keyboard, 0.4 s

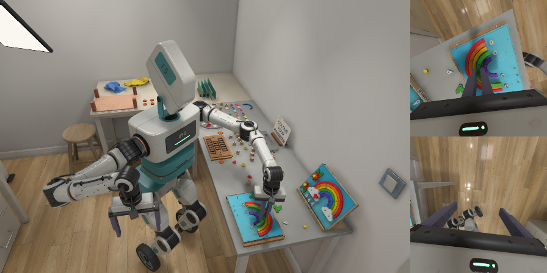R -222 831 559, 0 100 0, -98 0 -18, 128. L 293 999 760, 0 100 0, -100 0 4, 12. Base. Camera 1064, 1 59 81, 100 -2 0

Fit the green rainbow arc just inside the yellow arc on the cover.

L> d1 f2 s1 e1 x12
